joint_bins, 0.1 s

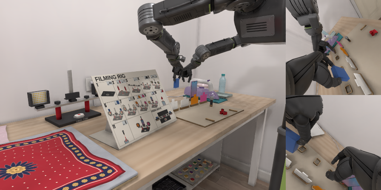R joints 69 31 -99 99 31 -63 80, 536 -61 182, 0 0 -100, 99 12 0, 14, tips 13 21 105, 12 58 106, 5 37 62, -8 34 56, -18 33 50. L joints 75 40 -102 102 68 -34 -7, 500 59 206, 16 5 -99, -29 96 0, 20, tips 13 -17 105, 13 -62 105, 5 -38 53, -8 -35 47, -18 -35 43. Torso joints 872. Base. Camera -318 836 356, 81 -54 -22, -55 -84 1

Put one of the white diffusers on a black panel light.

125 124 126 126 123 127 135 44 128 128 128 128 128 128 128 128 128 128 128 128 128 128 128 130 124 135 110 155 119 96 15 128 128 128 128 128 128 128 128 128 128 128 128 128 128 128 128 128 128 128
